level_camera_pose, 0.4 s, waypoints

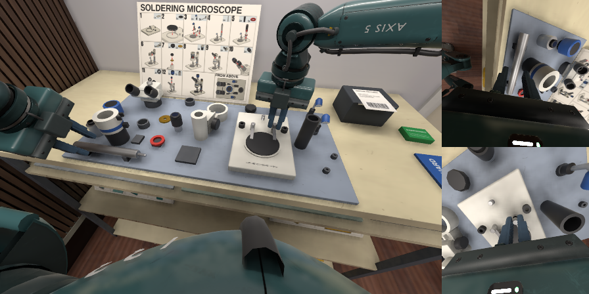R 142 273 351, 4 100 6, 91 -2 -41, 11. L -301 261 265, 7 91 42, 17 -42 89, 30. Base. Head 10 46. Camera 1184, 0 72 70, 100 0 0
R536568338504600506591498459011 L425565316507591542517458589030 B500500500 E500500

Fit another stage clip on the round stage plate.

R536568338505600506591498458000 E499500
